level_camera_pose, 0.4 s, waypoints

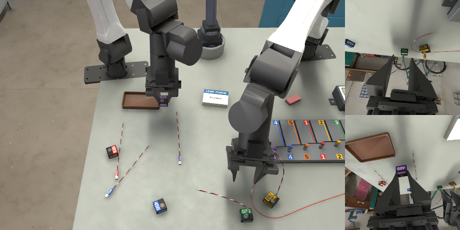R -27 623 541, -2 94 -33, 100 2 -2, 24. L 154 631 317, -6 80 -59, 99 -2 -13, 42. Camera 692, 0 79 61, 100 1 0
R493656385498594467600502498024 L538658329494580441599498487042

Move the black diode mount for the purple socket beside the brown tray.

R498653395514596475585501552014 L538653352468585457581500441042
